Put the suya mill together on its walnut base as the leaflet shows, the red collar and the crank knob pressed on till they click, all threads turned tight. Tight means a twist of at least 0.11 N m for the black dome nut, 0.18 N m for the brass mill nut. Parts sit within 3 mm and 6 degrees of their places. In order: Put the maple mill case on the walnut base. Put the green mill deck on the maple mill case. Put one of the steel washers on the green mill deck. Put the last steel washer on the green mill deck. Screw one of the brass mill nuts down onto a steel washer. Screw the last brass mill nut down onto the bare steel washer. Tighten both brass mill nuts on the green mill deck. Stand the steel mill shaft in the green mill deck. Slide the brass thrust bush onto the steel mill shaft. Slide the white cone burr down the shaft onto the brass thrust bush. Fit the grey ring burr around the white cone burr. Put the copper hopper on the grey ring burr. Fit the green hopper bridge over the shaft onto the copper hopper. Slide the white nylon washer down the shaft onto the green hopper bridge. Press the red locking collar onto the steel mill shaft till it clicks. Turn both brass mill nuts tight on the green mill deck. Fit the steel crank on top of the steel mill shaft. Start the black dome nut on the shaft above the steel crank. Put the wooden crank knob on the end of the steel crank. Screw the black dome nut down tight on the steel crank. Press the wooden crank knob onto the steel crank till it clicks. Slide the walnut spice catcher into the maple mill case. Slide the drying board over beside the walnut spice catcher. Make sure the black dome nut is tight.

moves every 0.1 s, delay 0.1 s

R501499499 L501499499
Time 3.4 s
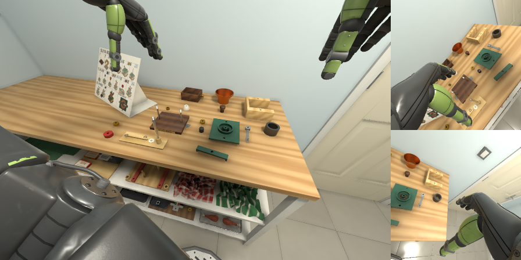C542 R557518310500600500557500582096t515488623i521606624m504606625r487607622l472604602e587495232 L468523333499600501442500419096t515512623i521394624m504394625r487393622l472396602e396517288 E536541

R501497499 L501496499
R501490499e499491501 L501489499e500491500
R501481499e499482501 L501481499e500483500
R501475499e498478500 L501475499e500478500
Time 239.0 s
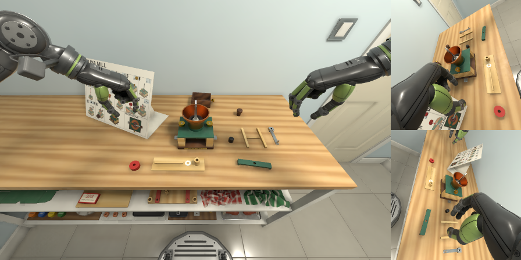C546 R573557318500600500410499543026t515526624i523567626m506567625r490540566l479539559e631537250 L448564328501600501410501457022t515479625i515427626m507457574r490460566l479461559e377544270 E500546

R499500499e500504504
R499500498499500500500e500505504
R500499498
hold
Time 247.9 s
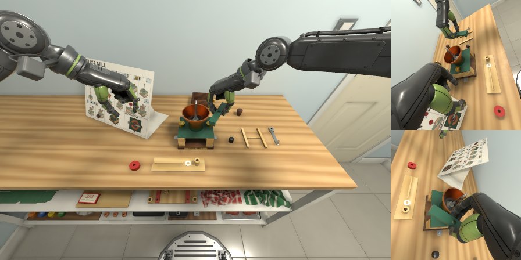C546 R520575343501600500414501551017t515530624i523562625m506562625r490543556l478542550e600516285 L448564328501600500410501457022t515479625i515427626m507457574r490460566l479461559e378544270 E500546

R484485508500521500500e477478499
R485485509501521500500e476481500
R486486509500521501500e476484501
R485485509500522501500e473484501
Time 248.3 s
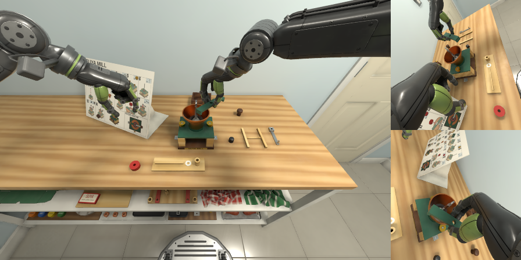C546 R513569348501600500434500575017t515530624i523562625m506562625r490543556l478542550e590506284 L448564328501600501410501457022t515479625i515427626m507457574r490460566l479461559e378544270 E500546

R485485508500522500500e470485501
R485485508501521500500e471489502
R485485509501521500500
R486486508500520500500
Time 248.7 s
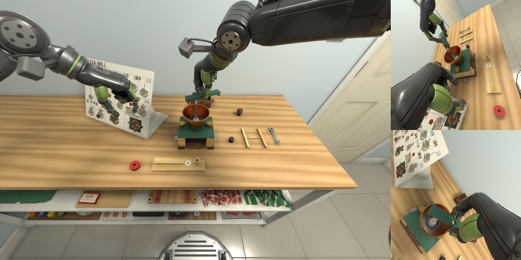C546 R506563352501600500462500592017t515530624i523562625m506562625r490543556l478542550e578500285 L448564328501600500410501457022t515479625i515427626m507457574r490460566l479461559e378544270 E500546

R489491506500519500500e472494503
R493498504500518500500e479500506
R497506502500516501500e486505508
R500512500500512500500e492508509
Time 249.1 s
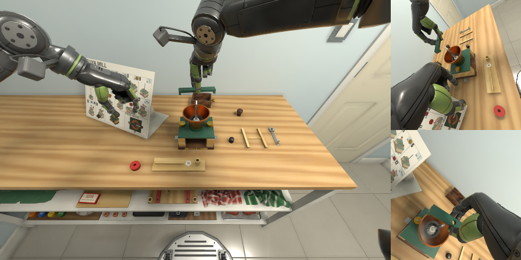C546 R501561355501600500490500599017t515530624i523562625m506562625r490543556l478542550e567497286 L448565328501600501410501457022t515479625i515427626m507457574r490460566l479461559e378544270 E500546

R501514499500507500500e499511511
R501515498e504513511
R502510498e503509507
Re501503503
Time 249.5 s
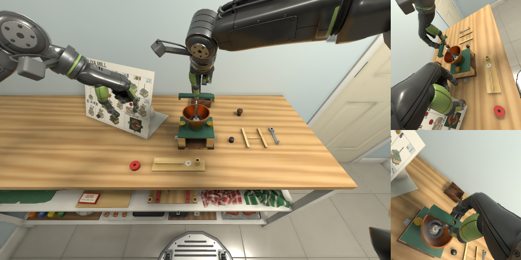C546 R501567355501600499499501600017t515530624i523562625m506562625r490543556l478542550e566501290 L448564328501600500410501457022t515479625i515427626m507457574r490460566l479461559e378544270 E500546

hold
hold
hold
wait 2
R502499499
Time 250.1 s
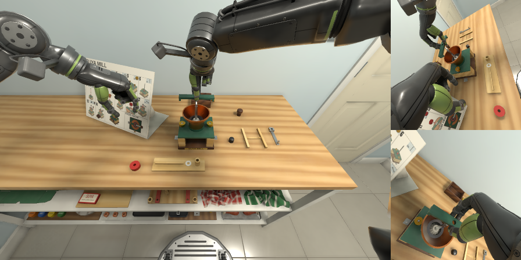C546 R501568355501600499499501600017t515530624i523562625m506562625r490543556l478542550e566502290 L448565328501600501410501457022t515479625i515427626m507457574r490460566l479461559e378544270 E500546

hold
hold
hold
R500500499501501499500
R499502498503502497500e494501502
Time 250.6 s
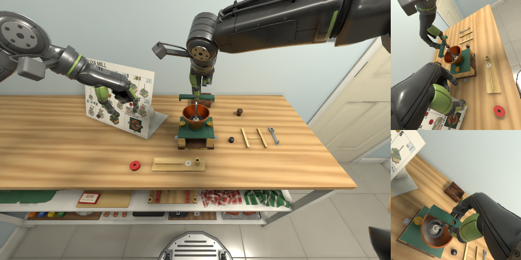C546 R501568355501600499499501600017t515530624i523562625m506562625r490543556l478542550e566502290 L448565328501600501410501457022t515479625i515427626m507457574r490460566l479461559e378544270 E500546

R499503497503502497500
R500504498502501498500
R501504499e499505504
R501505499
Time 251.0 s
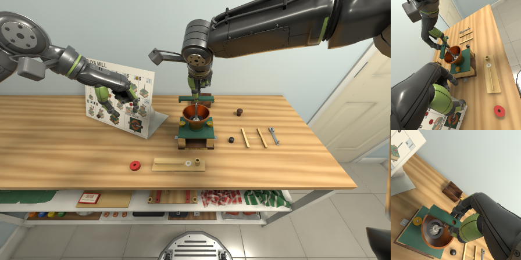C546 R501570355504600503501497600017t515530624i523562625m506562625r490543556l478542550e564502291 L448565328501600501410501457022t515479625i515427626m507457574r490460566l479461559e378544270 E500546

R501505499
R501504498
R501505498e502507505
R501505499e503509507
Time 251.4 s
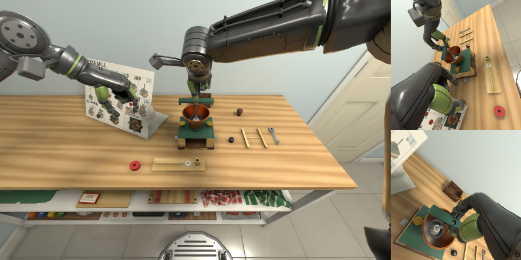C546 R500572354505600503501497600017t515530624i523562625m506562625r490543556l478542550e564503292 L448564328501600500410501457022t515479625i515427626m507457574r490460566l479461559e378544270 E500546

R502504499i499490497m500490496e502508506
R501504499e502507505
R501505499e501507505
R501504499e501507505
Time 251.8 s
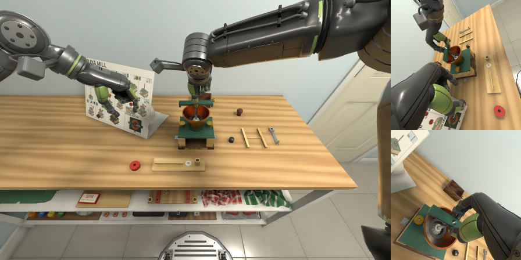C546 R500574355505600503501497600017t515531624i524562626m507562625r490543556l478542550e566507294 L448564328501600501410501457022t515479625i515427626m507457574r490460566l479461559e378544270 E500546

R501504499e501507505
R501504499e501508505
R501504499e501508505
R501505499e501508505
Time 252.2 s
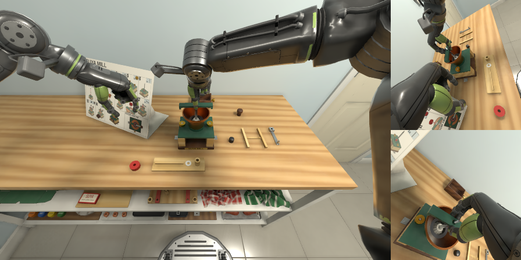C546 R500577355505600503501497600017t515531624i524562626m507562625r490543556l478542550e567509296 L448564328501600501410501457022t515479625i515427626m507457574r490460566l479461559e378544270 E500546

hold
R502498499
hold
hold
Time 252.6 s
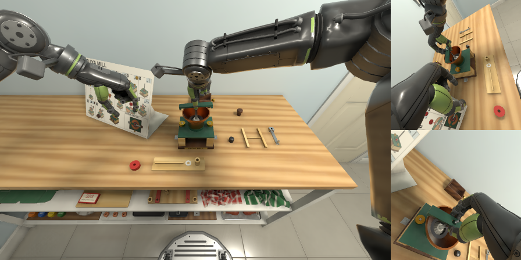C546 R500577355505600503501497600017t515531624i524562626m507562625r490543556l478542550e567511297 L448564328501600501410501457022t515479625i515427626m507457574r490460566l479461559e378544270 E500546

hold
R501499498
hold
hold
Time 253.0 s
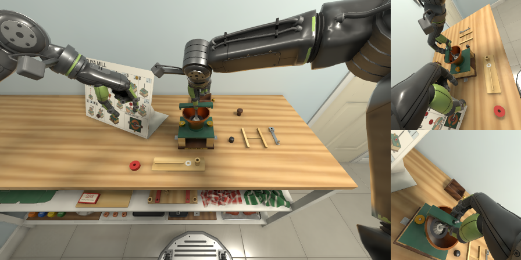C546 R500577355505600503501497600017t515531624i524562626m507562625r490543556l478542550e567511297 L448564328501600500410501457022t515479625i515427626m507457574r490460566l479461559e378544270 E500546

R501500499
R501501499
R501503499
R501504499
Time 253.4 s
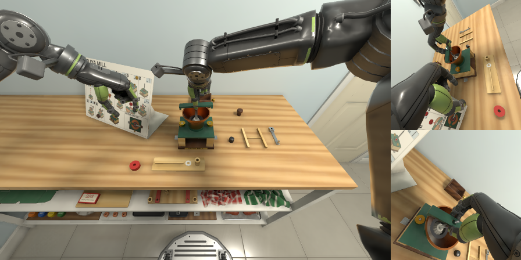C546 R500577355505600503501497600017t515531624i524562626m507562625r490543556l478542550e567511297 L448564328501600501410501457022t515479625i515427626m507457574r490460566l479461559e378544270 E500546

R501499499t503519494m499490495
hold
hold
hold
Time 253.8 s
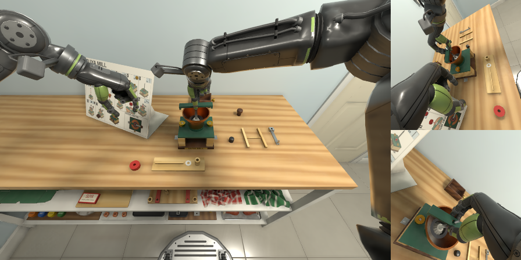C546 R500577355505600503501497600017t515530624i524562626m507562625r490543556l478542550e567511297 L448564328501600501410501457022t515479625i515427626m507457574r490460566l479461559e378544270 E500546

hold
hold
hold
R501500499500500501500
hold
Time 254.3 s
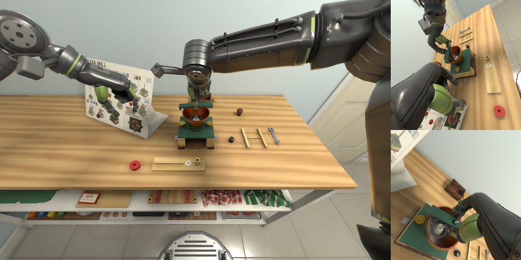C546 R500577355504600503501497600017t516530624i524562626m507562624r490543556l478542550e567511297 L448564328501600501410501457022t515479625i515427626m507457574r490460566l479461559e378544270 E500546

R502501498
R502503498
R501503499
R501503499
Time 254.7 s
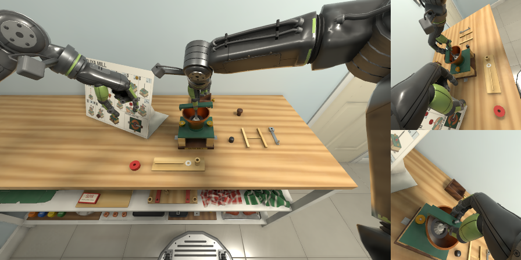C546 R500577355504600503501497600017t516530624i524562626m507562624r490543556l478542550e568511297 L448564328501600501410501457022t515479625i515427626m507457574r490460566l479461559e378544270 E500546

R501499499
hold
Rm499491497
hold
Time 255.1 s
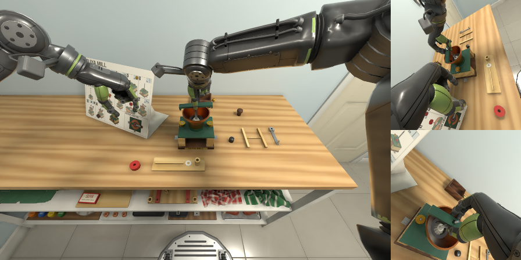C546 R500577355504600503501497600017t516530624i524562626m507562624r490543556l478542550e568511297 L448564328501600500410501457022t515479625i515427626m507457574r490460566l479461559e378544270 E500546

hold
hold
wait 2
R502501499
R502503499
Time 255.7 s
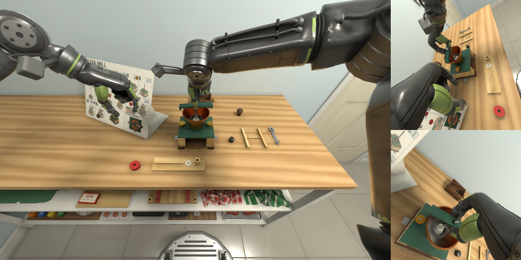C546 R500577355504600503501497600017t516530624i524562626m506562625r490543556l478542550e568511297 L448564328501600501410501457022t515479625i515427626m507457574r490460566l479461559e378544270 E500546

R501504499
Rt501520494
hold
hold
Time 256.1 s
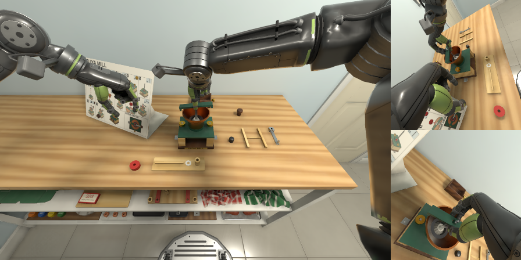C546 R500577355504600503501497600017t516530624i524562626m506562624r490543556l478542550e568511298 L448564328501600501410501457022t515479625i515427626m507457574r490460566l479461559e378544270 E500546

hold
R502502499
hold
R501504499
R501506499
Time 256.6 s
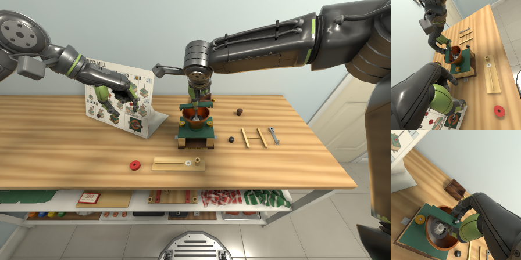C546 R500577355504600503501497600017t515530624i524562626m506562625r490543556l478542550e568511298 L448564328501600501410501457022t515479625i515427626m507457574r490460566l479461559e378544270 E500546

R501508498
R501509499
R501504499
R501503498
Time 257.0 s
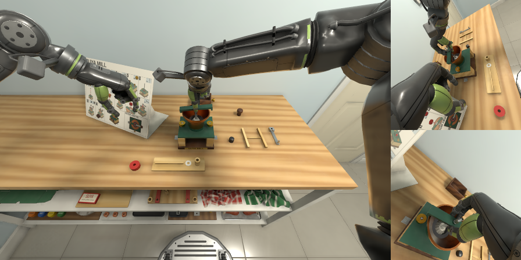C546 R500580355504600503501497600017t515530624i524562626m506562625r490543556l478542550e568513298 L448564328501600500410501457022t515479625i515427626m507457574r490460566l479461559e378544270 E500546

R501503498
R501504499
R501505499
R501505499
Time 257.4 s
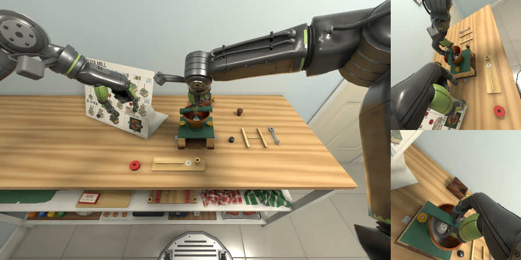C546 R500583355504600503501497600017t515530624i524562626m506562625r490543556l478542550e567514299 L448564328501600501410501457022t515479625i515427626m507457574r490460566l479461559e378544270 E500546

R501504499
R501502499
hold
hold
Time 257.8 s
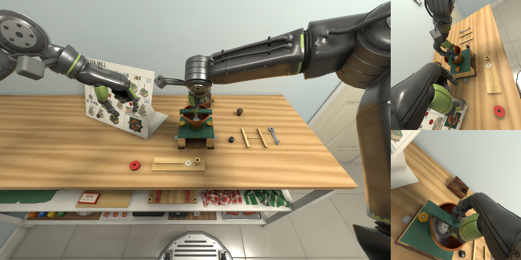C546 R500584355504600503501497600017t515530624i524562626m506562625r490543556l478542550e567515299 L448564328501600501410501457022t515479625i515427626m507457574r490460566l479461559e378544270 E500546

hold
Rt501511497i499494498m500495498
Rt500501500i500499500m500499500
Rt500498500i500502500m500502500
Rt500496500i500504500m500504500
Rt500494500i500508500m500508500r500499502l500499501
Ri500507500m500506500r500498504l500499503
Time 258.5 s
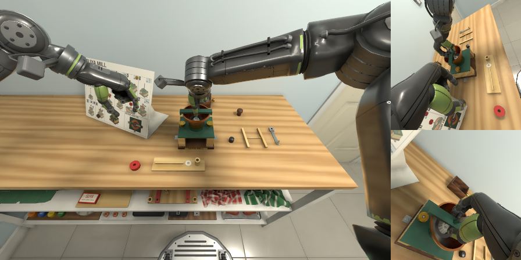C546 R500585355504600503501497600024t515527625i524565626m506566625r490543556l478542550e567515299 L448564328501600500410501457022t515479625i515427626m507457574r490460566l479461559e378544270 E500546

Ri500504500r500499503l501498506
Rt500499500r500499506l500500504
Rl500500502
Rr500499505l500500502
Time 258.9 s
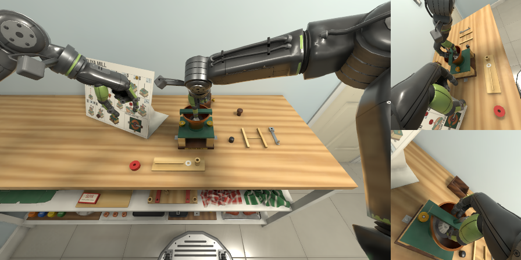C546 R500585355504600503501497600033t514523625i524571626m506571625r490541562l478540556e567515299 L448564328501600501410501457022t515479625i515427626m507457574r490460566l479461559e378544270 E500546

Rr500500502
Rr500500502
Rl500500502
R501495499
R501486499l501500501
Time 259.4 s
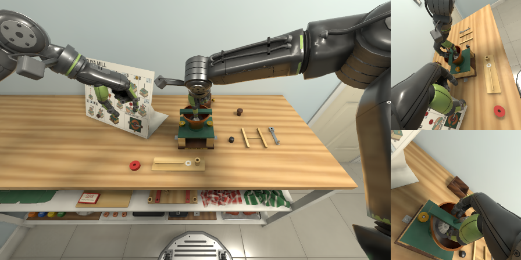C546 R500585355504600503501497600033t514523625i524571626m506571625r490540566l478540558e567515299 L448564328501600501410501457022t515479625i515427626m507457574r490460566l479461559e378544270 E500546

R501479499l501499501
R502479498e499491495
R502485498
R501492499
